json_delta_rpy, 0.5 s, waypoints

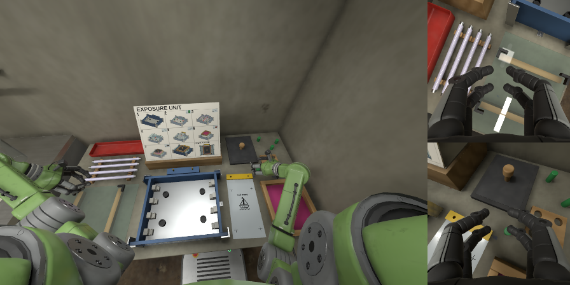R 486 -269 91, 62 28 -74, 42 -91 0, 31, tips 18 -23 147, 18 23 147, -18 23 147, -18 -23 147. L 414 544 169, 15 -40 -91, -93 -36 0, 21, tips 18 20 146, 18 -17 146, -18 -17 146, -18 17 146. Base. Camera 108 -4 769, 63 -5 -78, -8 -100 0

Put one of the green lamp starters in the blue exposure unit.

{"right": {"position": {"x": -2.1, "y": -25.8, "z": -13.1}, "rotation": {"roll": 0.6, "pitch": -1.2, "yaw": -4.3}, "grip": 0.25, "thumb": {"thumb_x": 0.0, "thumb_y": 0.1, "thumb_z": 0.0}, "index": {"index_x": 0.0, "index_y": 0.4, "index_z": 0.1}, "middle": {"middle_x": 0.0, "middle_y": 0.4, "middle_z": 0.1}, "ring": {"ring_x": 0.0, "ring_y": -0.4, "ring_z": 0.1}}, "left": {"position": {"x": -0.2, "y": -0.4, "z": 0.2}, "grip": 0.20, "thumb": {"thumb_x": 0.0, "thumb_y": 1.1, "thumb_z": 0.5}, "index": {"index_x": 0.0, "index_y": -3.6, "index_z": 0.8}, "middle": {"middle_x": 0.0, "middle_y": -3.6, "middle_z": 0.8}, "ring": {"ring_x": 0.0, "ring_y": 3.6, "ring_z": 0.8}}}
